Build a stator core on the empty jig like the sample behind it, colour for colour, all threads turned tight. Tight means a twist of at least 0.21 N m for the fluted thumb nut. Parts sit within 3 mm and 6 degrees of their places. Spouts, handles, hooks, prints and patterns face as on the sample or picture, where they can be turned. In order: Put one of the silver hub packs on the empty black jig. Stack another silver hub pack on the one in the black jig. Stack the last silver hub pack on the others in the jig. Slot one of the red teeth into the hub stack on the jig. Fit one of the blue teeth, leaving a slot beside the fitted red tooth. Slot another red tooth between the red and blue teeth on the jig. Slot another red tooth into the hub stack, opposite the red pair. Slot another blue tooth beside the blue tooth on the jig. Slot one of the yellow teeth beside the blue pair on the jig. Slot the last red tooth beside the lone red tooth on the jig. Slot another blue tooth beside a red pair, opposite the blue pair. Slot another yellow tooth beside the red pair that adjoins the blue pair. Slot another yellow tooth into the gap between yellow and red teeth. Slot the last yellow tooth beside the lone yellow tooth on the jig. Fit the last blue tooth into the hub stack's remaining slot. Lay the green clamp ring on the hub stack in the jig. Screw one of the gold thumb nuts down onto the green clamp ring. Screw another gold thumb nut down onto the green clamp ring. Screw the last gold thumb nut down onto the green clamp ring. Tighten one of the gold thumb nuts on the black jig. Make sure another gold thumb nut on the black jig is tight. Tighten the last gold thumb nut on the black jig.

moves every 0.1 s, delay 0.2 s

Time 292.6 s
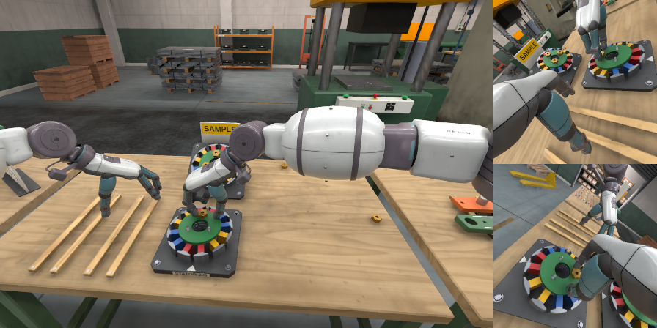C532 R473612368497600500401497516024t522528653i522592655m509554593e601543316 L417613377500600500418500442119t522513652i529376655m505370655e340539269 E504532

R502500465i501495499e516491492
R486493465i500496499e503488498
R483485479500501499500i499502501e497486501
R486482504500504500500i500503501e491487504
R486491517500507501500i500502501e485490507
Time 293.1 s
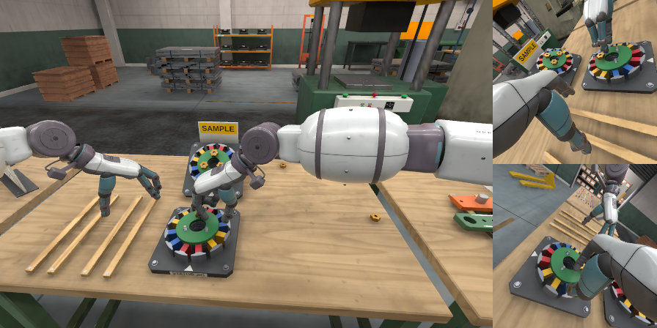C532 R477610361496600501401496516020t522529653i523584654m509554593e608542313 L417612377500600500418500442119t522513652i529376655m505370655e339539269 E504532

R488498517500506501500i500502500
R493500509
R498499502500501500500
R500499499
hold
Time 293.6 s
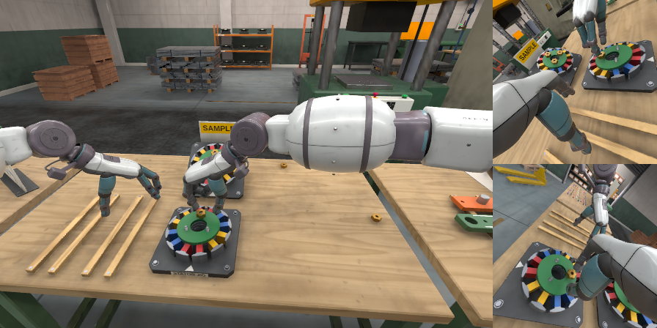C532 R472606366495600501403495524021t522529653i523587655m509554593e602537315 L417612377500600500418500442119t522513652i529376655m505370655e339538268 E504532

hold
hold
hold
hold
hold
hold
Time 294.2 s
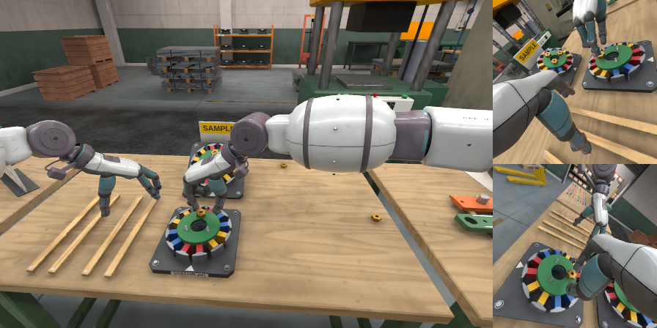C532 R472606366495600501403495524021t522529653i523587655m509554593e603537315 L417612377500600500418500442119t522513652i529376655m505370655e339538268 E504532

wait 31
Li501494498
Li502494498m501499499
Li503495498m503499499
Li503496499m503500500
hold
hold
hold
hold
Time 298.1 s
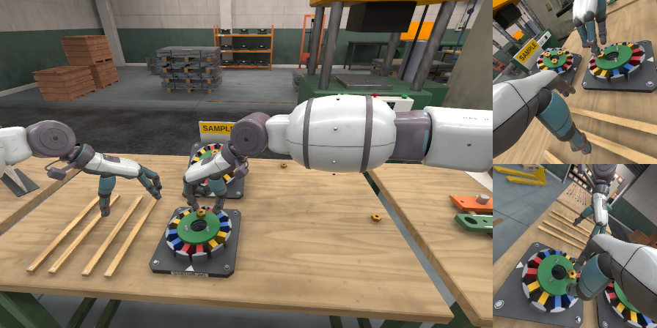C532 R472606366495600501403495524021t522529653i523587655m509554593e602537315 L417612377500600500418500442119t522513652i533372654m508370654e339538268 E504532

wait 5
R502495503500502500500 Lt499496501i500501500
R506490509500505500500 Lt499490502i500504501m500504500
R517487522500512500500 Lt500487502i500507501m500508500
R528489535500519500500e511485493 Lt500487501i501509500m500510500
R535490544500524500500e513481491 Lt500489500i501510500m501511500
R537490547500526500500e510480492 Lt500491500i500510500m501511500
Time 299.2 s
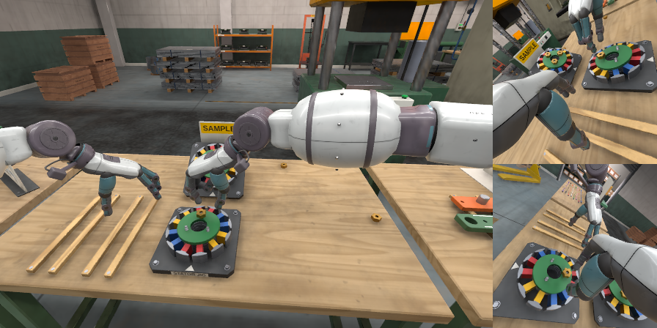C532 R475603370496600501405495532021t522529653i523587655m509554593e604535314 L417612377500600500418500442110t521505653i533375655m509374654e339538268 E504532

R537490548501527500500e507482494 Lt500491500i500510500m500511500
R538490548501527500500e504483495 Lt500490500i500510500m500511500
R538490548501527499500e499485498 Lt500490500i500510500m500510500
R538491549501527499500e496488500 Lt500491500i500511500m500511500
R537496549501527499500e493492502 Lt500492500i500511500m500511500
